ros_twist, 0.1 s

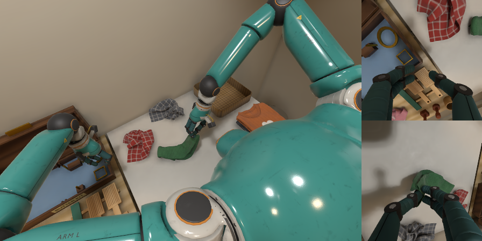R 341 28 926, 0 29 -96, 0 96 29, 0, tips 0 -6 147, 12 7 148, -12 7 147. L 421 406 954, 0 0 -100, -64 -77 0, 28, tips 0 23 145, 12 -22 147, -12 -22 147. Base. Camera 1 254 1545, 55 -27 -79, -53 -85 -8

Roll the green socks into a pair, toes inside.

right_twist: {linear: {x: -0.004, y: -0.155, z: -0.132}, angular: {x: 0.35, y: 0.03, z: 0.00}}
right_gripper: {position: 0.000}
right_thumb: {thumb_x: 0.000, thumb_y: 0.000, thumb_z: 0.000}
right_index: {index_x: 0.000, index_y: 0.000, index_z: 0.000}
right_middle: {middle_x: 0.000, middle_y: 0.000, middle_z: 0.000}
left_twist: {linear: {x: 0.000, y: 0.000, z: 0.000}, angular: {x: 0.00, y: 0.00, z: 0.00}}
left_gripper: {position: 0.028}
left_thumb: {thumb_x: 0.000, thumb_y: 0.000, thumb_z: 0.000}
left_index: {index_x: 0.000, index_y: 0.000, index_z: 0.000}
left_middle: {middle_x: 0.000, middle_y: 0.000, middle_z: 0.000}
cmd_vel: {linear: {x: 0.000, y: 0.000}, angular: {z: 0.00}}
